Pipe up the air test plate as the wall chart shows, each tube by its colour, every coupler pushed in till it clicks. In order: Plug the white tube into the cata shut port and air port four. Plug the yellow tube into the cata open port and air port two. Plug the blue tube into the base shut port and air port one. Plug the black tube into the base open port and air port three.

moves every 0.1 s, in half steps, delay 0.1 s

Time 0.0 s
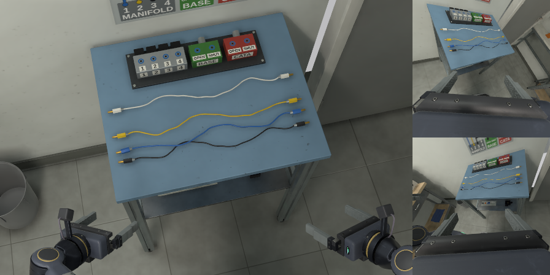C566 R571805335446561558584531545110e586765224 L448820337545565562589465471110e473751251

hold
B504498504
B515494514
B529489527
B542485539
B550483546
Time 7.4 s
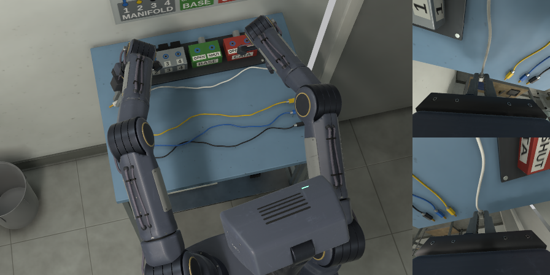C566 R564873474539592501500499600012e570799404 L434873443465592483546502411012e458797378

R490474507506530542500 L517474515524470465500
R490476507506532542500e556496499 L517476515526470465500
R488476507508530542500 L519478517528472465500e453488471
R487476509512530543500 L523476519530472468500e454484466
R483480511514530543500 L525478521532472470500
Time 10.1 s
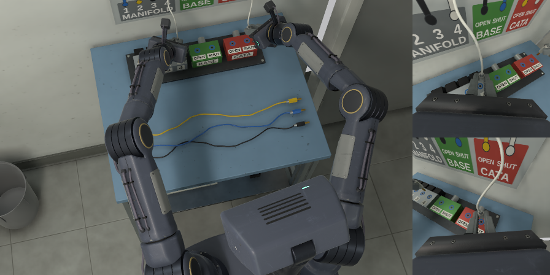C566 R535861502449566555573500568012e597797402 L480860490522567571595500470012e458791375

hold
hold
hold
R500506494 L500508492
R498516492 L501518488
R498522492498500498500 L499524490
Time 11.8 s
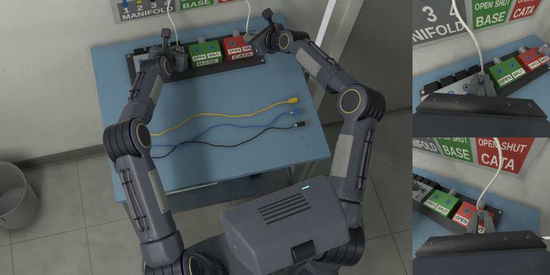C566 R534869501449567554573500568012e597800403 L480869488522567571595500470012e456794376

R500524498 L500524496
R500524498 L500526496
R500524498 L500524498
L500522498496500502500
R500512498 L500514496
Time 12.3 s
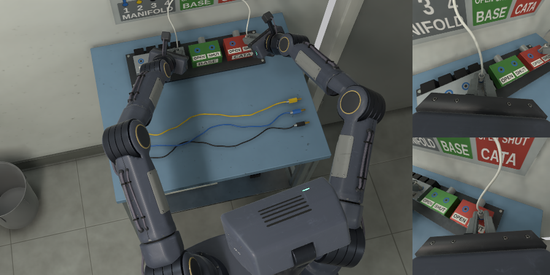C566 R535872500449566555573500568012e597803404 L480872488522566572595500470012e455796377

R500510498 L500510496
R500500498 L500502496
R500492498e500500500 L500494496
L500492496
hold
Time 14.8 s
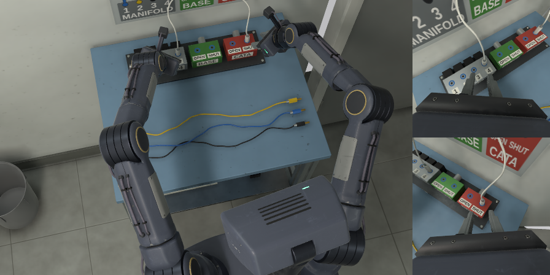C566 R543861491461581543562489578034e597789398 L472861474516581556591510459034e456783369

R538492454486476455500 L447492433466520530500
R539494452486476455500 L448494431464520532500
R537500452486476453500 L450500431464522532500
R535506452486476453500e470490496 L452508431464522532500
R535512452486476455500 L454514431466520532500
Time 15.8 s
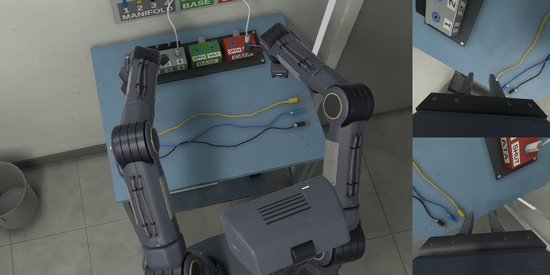C566 R562865466526595517506481598034e582778392 L446865438472596498558516420036e463777367

R531520452486476455500 L465520436466522532500
R529522453488478457500 L471524440468518530500e521514515
R522526455488480459500 L481526445470518528500
R516524463492484468500 L488524455475514523500
R511516475495488478500 L496516470483510515500
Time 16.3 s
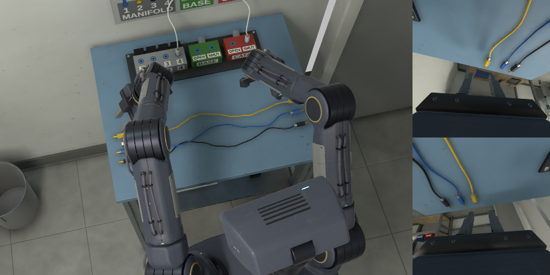C566 R569871454558580515480496598034e572778392 L438871423444581480539504408036e469779370

R507508484497494488500 L497510482489506509500
hold
hold
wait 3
R500500498 L502500498
hold
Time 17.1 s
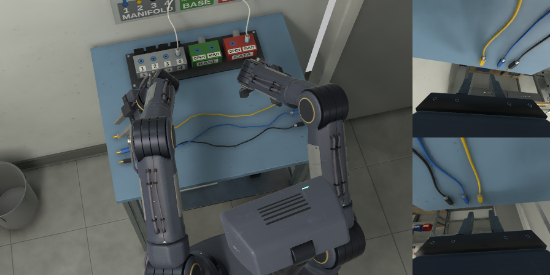C566 R571873451564576516477499597034e568779392 L437873420439576477536500407036e472780372

R500500498
L502498498
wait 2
R500512498e503512510 L500512498500504500500
R498526498 L500526498500510500500
R498540498498502500500 L502538498502514500500
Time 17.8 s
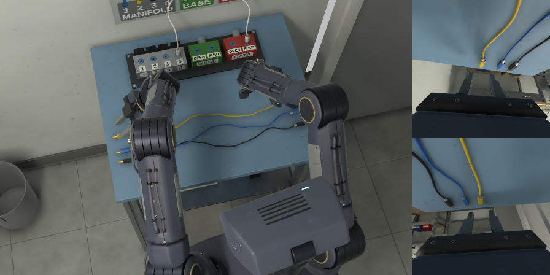C566 R571875451564576516477499597034e569780392 L437875420439576478534500406036e473781372

R496544498 L502542498502514500500
R498536498500502500500 L502536498500510500500
R500524498500502500466 L500524498500504500464
R500510498 L500512498
R500504498
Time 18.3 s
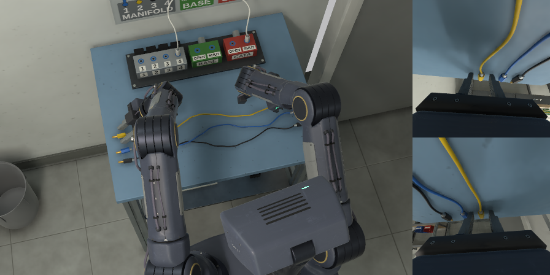C566 R570884451564576514478501598034e566786396 L437884420437576483526500403036e474784374

hold
hold
hold
hold
hold
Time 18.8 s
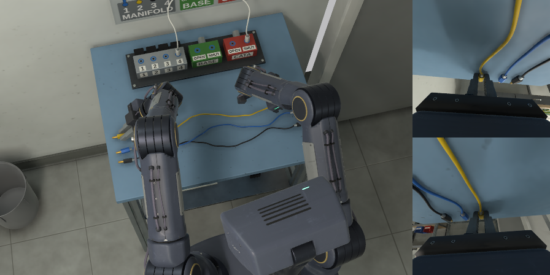C566 R570884451564576514478500598012e566786396 L438885420437576483526500403012e474784375

R500494498500504506500 L500494500502496496500
R500484500497508512500 L500484500505492488500
R498466502497516522500 L502468502509484478500
R494454502498524532500 L504454504513476473500
R492450506500530538500 L505450510516472467500
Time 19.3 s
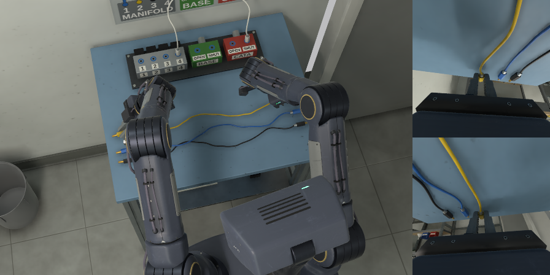C566 R569880452555583507487500599012e570784396 L438880421447583482534501406012e470781372

R487456511500532540500 L505454514518470463500
R483464517502532542500 L507462522522470463500
R481470519506530544500 L507470526524470463500
R481472523508530544500 L509474528526470463500
R481474525508530542500 L508476530528472465500
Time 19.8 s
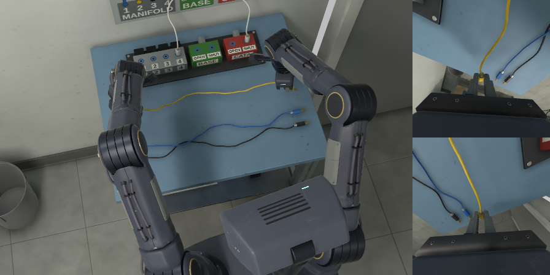C566 R565870456520598499517498599012e584779393 L440870427483598490560502420012e457776364

R477476527512530545500e550502497 L510476537530472468500
R472478529514530543500e550502493 L510478539532472468500
R468480532518530543500 L514478545536472470500
R464480536520528541500 L515480549538472472500e463502476
R462480540522528541500 L519480553538472472500
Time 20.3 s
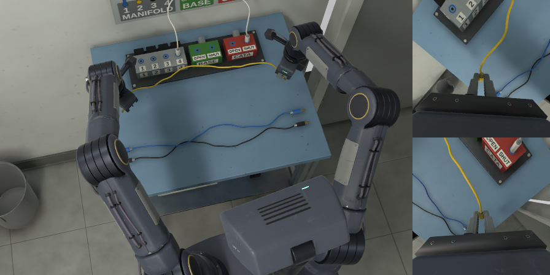C566 R558864465481598511544498590012e597779391 L443864438512598519579502439012e447774356

R458480542524528541500 L519480555539474474500
R450480545526528539500 L525480563541474476500
R441480549528526538500 L530480570541476478500
R431482554528522534500 L538482580539478482500
R425486556526518529500 L542486584535482486500
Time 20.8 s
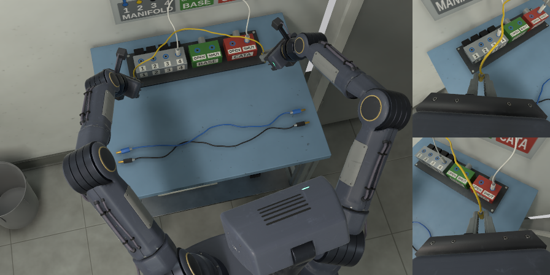C566 R544859478455580540566499575012e603780389 L449859455523580556592501461012e440776353

R423492560521514521500 L543494588529486489500
R427500560513510515500 L539502586520490493500
R435506557510506509500 L532506580512494497500
R451510549 L523510565506498498500
R470510534 L516508545
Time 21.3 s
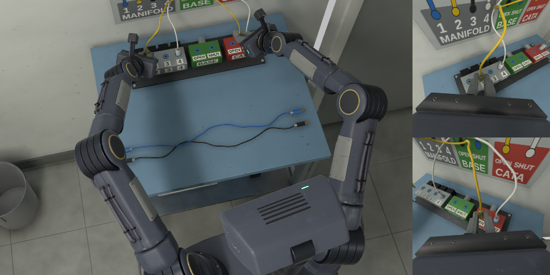C566 R526859494449566555573500568012e594788398 L459859478522566572595500470012e443785364

R483506519502500500500 L507506526
R494500506
L502500500
R500500498
hold
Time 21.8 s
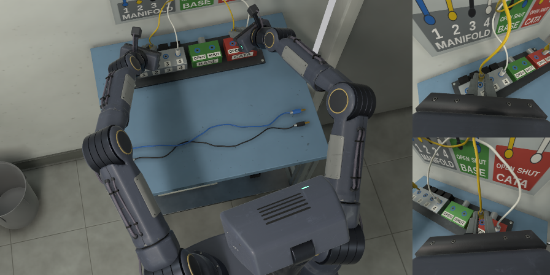C566 R523860498449565556573499568012e589793401 L460860484523565572595500470012e446790369

hold
hold
R500506496 L500506496
R500516496 L500516496
R500526496498500500500 L500526496
R500528496 L500528496
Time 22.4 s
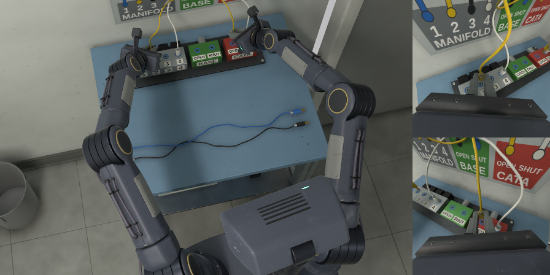C566 R523862498449565556573499568012e589794402 L460862483523565572595500470012e446791369

R502524496e507522510 L500524496
R502518496 L502518496
R502512498 L502514496
R498508498 L500510498
R500506498
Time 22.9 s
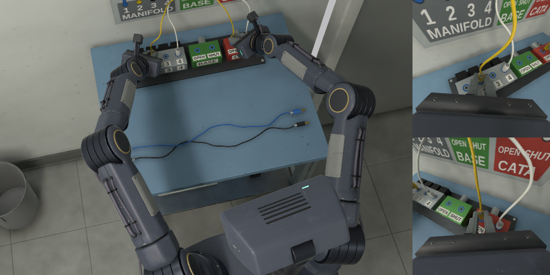C566 R523868498449566555573500568012e590797403 L460868483522565572595500470012e444794370

hold
hold
hold
R500508498 L500508498
R500518498 L500518498
R500524498 L500526498
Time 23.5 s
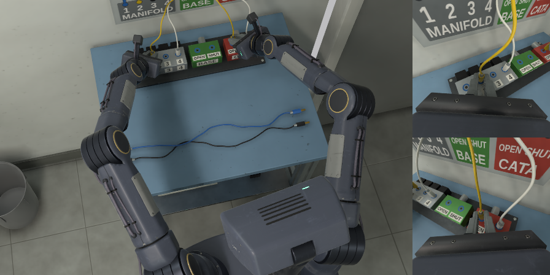C566 R523869498449565555573500568012e590798404 L460869483523565573595500470012e444794371

R500524498 L500526498
R500524500498500500500 L500526498
R500522500
R500514498 L500516498
R500510498 L500512498
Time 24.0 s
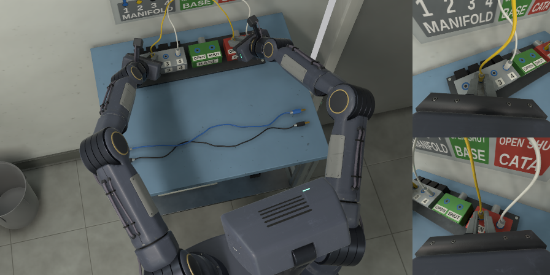C566 R523871498448564556573500568012e590800405 L460872483523564573596500470012e443797371

R500502500 L500504498
R500494498 L500496498
R500492498 L500494498
hold
hold
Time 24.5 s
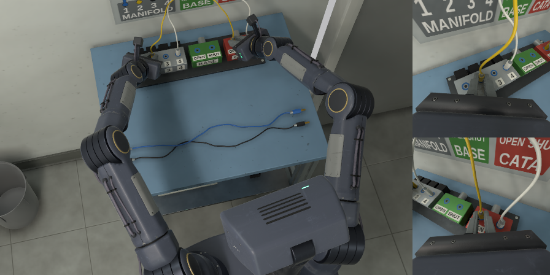C566 R523871498448566555573501568012e590799404 L460872483523565572595500470012e444796371

R500492498502500500515 L500494498502500502514
R500492498502500500509 L500494498502500500509
hold
hold
hold
hold
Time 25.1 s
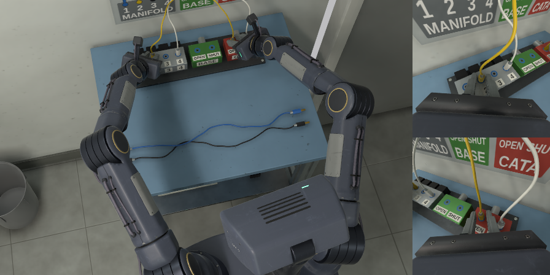C566 R523870498449565556573500568022e590798404 L460871483523565573595500470021e444795371

R500504498
hold
R502496496 L500496494498500502500
R509488490498500498500 L499488488
R515476483498496494500 L495476478496502506500e501480488
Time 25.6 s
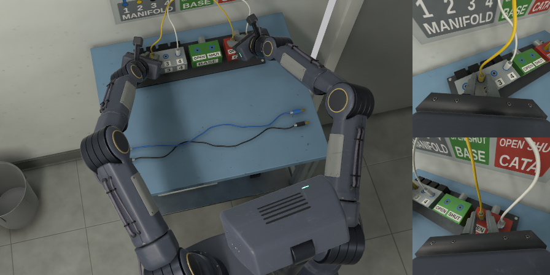C566 R523870498448565555573500568021e590799404 L460871483522565572595500470021e444795371

R521464475497494488500 L490464467491506510500e505466480
R532458466495490482515 L488458455485510513508
R538464458493486474500 L485464447481512517500
R544476454490482465500 L481476439475514523500
R549486453488478459500 L478484433468518528500
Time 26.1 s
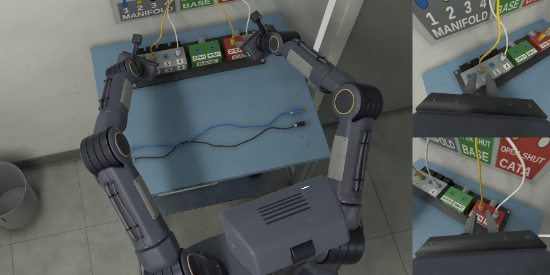C566 R530862491455574549568493573026e591788398 L457863474520574564593507464021e446784365

R553492449486476455500 L478490427466520532500
R555494447486476455500 L476492425466522532500
R553496447486476455500 L476496425464520532500
R555502445486474453500 L476502425464520532500
R551508445486476453500e480486491 L480508425464520532500
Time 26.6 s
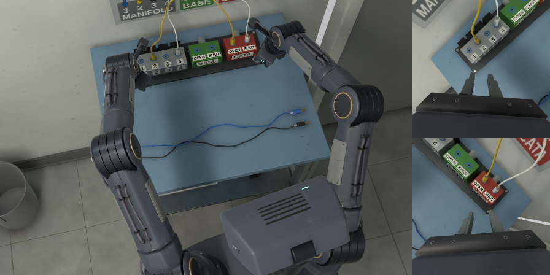C566 R544860477479592532545480587036e588778392 L451860455505593536581518444029e454774361

R549514445486476453500 L482514425464522532500
R549516445486476453500 L484516427466522532500
R549516443486476453500 L482518425466520532500e526496505
R547516444486476455500 L482516425466520532500
R547516444486476453500 L482516425464522532500
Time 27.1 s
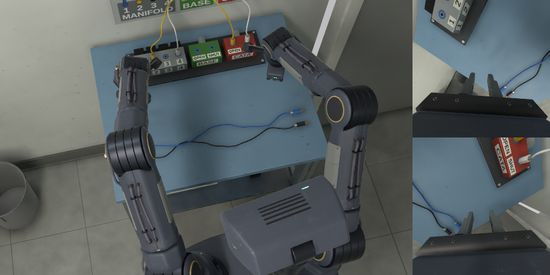C566 R557863463514597520514478597036e582773388 L445864435480598507563518424029e462771361

R547516444486476453500 L484518427464522532500
R543520444486476455500 L488520429466520532500
R537524446488476457500 L492524433468518530500
R531526450488478459500 L495526438470518528500
R522522457490484467500e470512506 L499524448475514523500
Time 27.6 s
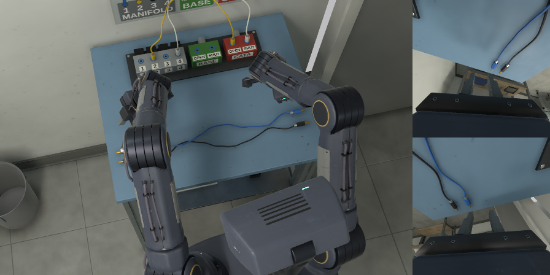C566 R569869448549586516485491598036e573771386 L441869416452586485543508410029e472770363

R516516471493490478500 L502516464483510515500
R509510484497494488500 L501508480491506510500
hold
R500500496
hold
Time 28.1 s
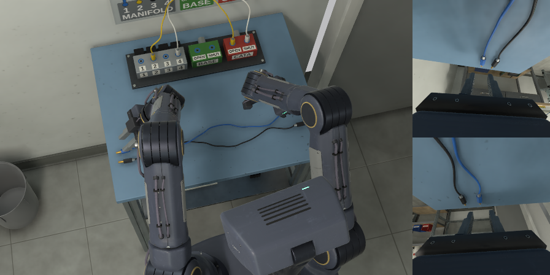C566 R573873442563576516475500597036e568773387 L441873408439577478534500406029e478772365

L500500498
R500506496 L500508498
R500518496 L502520498500502500500
R500532498500502500500 L502532496500506500500
R500542498 L500542496500508500500
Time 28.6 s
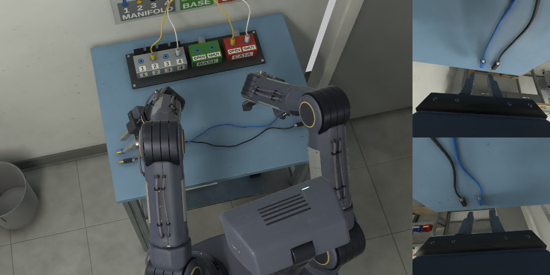C566 R572876442563576516475500597036e568774387 L441876408439577479533500406029e478773366

R500542496 L500542496
R502532496 L500532496500502500500
R502518498500500500464 L500518498500502498471
R500508498 L500508498
R500502498 L502502498500500500500
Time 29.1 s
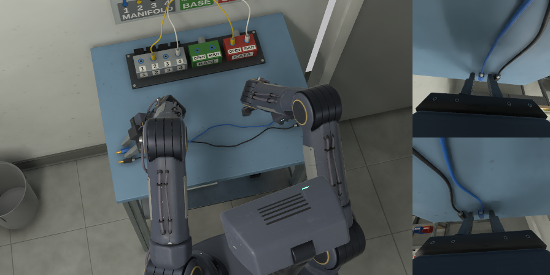C566 R573884442563576515476500597036e565779391 L441885408439577481530500404029e479778370

hold
L500502498
hold
hold
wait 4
R500494500500504506500 L500496498502496494500
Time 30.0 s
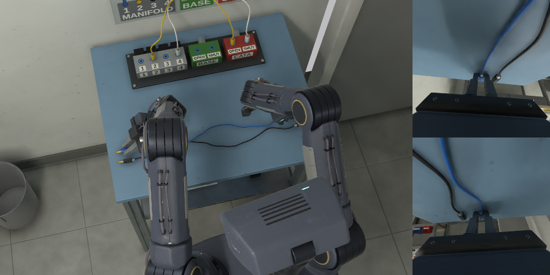C566 R572884442563576516476500597013e565779391 L441885408439577481530500404013e480778371

R498484500499510512500 L500486498505492490500
R496468502499518520500 L500470502507486482500
R492458504497524528500 L502456506511478473500e442470467
R490454507496528536500 L501452512516474467500e434470460
R485456511498530540500 L501454516520472465500e440478463
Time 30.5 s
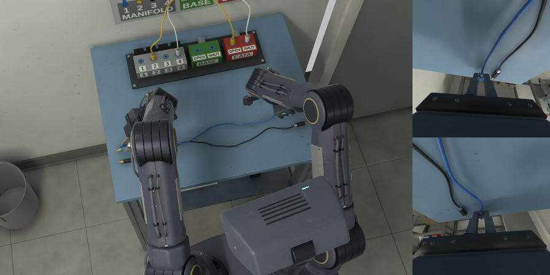C566 R572879442553585507488499599013e572776390 L441879409452585479540500408013e472773366

R481460519502532542500 L503460524522472465500e444484465
R477468523504530542500 L500468530524472465500
R475474527506530542500 L500474536526472467500
R472478529508530542500 L500476538528472467500
R470478532510530543500 L502478542530474468500
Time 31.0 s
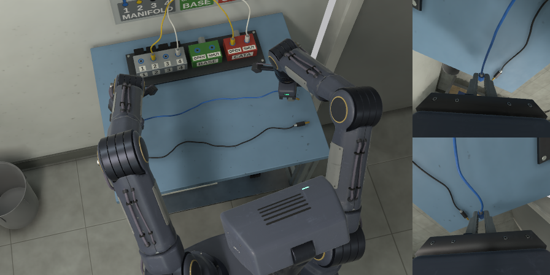C566 R566869448518598499517498599013e586773387 L442870416485598490562501422013e457769356

R468478534512528541500 L502478544530474470500
R464478538514528541500 L501478550532474472500
R458480540516528541500e534508500 L503480554534474472500
R454480546520530539500e532508502 L503482560537474474500
R451482547522528537500e524508501 L503482564537476476500
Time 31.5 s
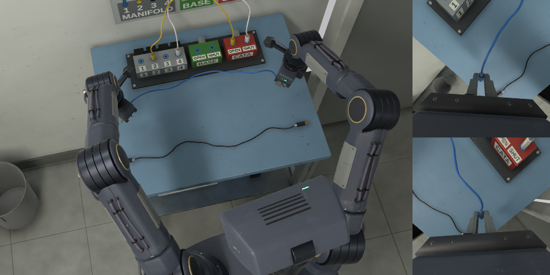C566 R556864458480597511544499590013e596773386 L442864430513597518580501440013e447769351

R441480551524526539500 L506480570539476476500
R433482555526526537500 L508480577539476478500
R419482560526524535500 L511480587539478480500
R407484561526522533500 L513482591539480482500
R399486557525518527500 L517488589535482486500
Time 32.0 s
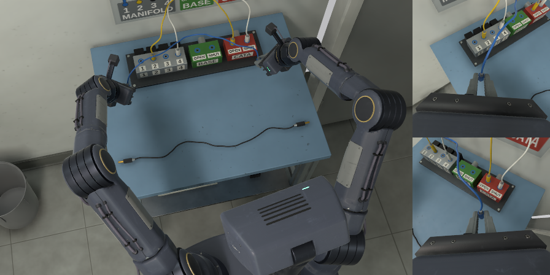C566 R540859473455581538565500576013e598776388 L444859450524581554591500460013e440774350

R397492547519514519500 L522492579526486491500
R402498541513510513500 L522498571516492495500
R414504539510504509500 L523504565510496497500
R430508540506502504500 L519508561506498498500
R450512537 L513510553504500500500
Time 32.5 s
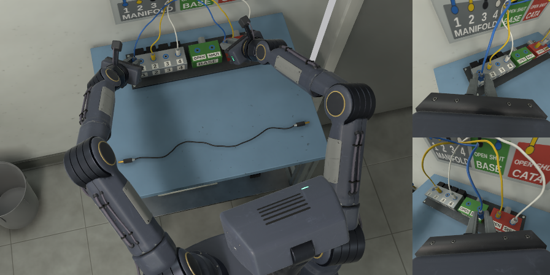C566 R514858487448565555573501568013e583784396 L449858472523565572595499470013e439783360

R471508526 L506508536
R483504517 L505504522
R494500508 L502500508
hold
L500498498
